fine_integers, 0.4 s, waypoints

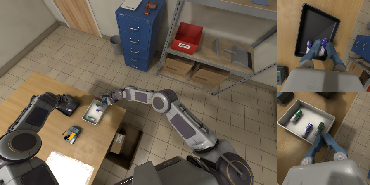R 478 143 40, 17 78 -60, 98 -5 21, 0. L 560 384 65, 33 19 -92, 71 -69 11, 12. Base. Camera 215 -19 675, 36 -13 -92, -34 -94 0
47833,14335,3962,-16964,-17857,-10510,0,56038,38378,6482,-27845,-12078,-6048,1163,0,0,0

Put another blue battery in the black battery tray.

47714,14312,3383,-17027,-17903,-10453,22,55921,38291,4000,-27845,-12079,-6043,0,-10,-3,1
